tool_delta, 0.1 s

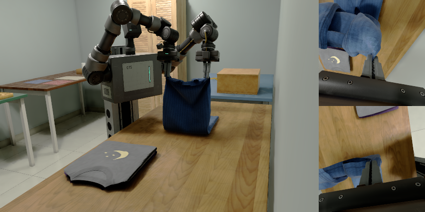R 33 207 1393, -11 96 -26, -92 0 39, 3. L 223 206 1312, -11 96 -25, 92 0 -39, 3. Base. Camera 527, -1 26 97, 100 4 0

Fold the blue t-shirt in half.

R470500512500495500497 L531501512500505500497
